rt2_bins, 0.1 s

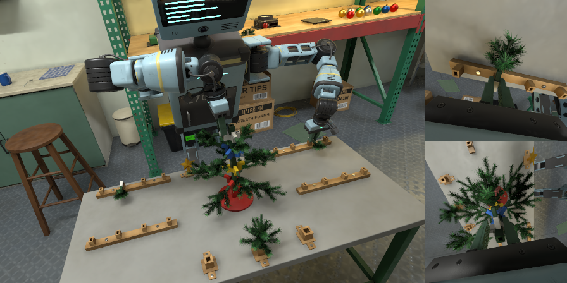R 432 -26 346, -1 10 -100, -100 0 1, 30. L 245 469 65, -26 0 -97, 1 -100 0, 11. Base. Camera 1113 -186 769, -82 15 -56, 24 97 -9

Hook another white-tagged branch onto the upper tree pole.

0 127 125 135 128 128 132 186 129 126 138 128 128 132 255 128 128 128
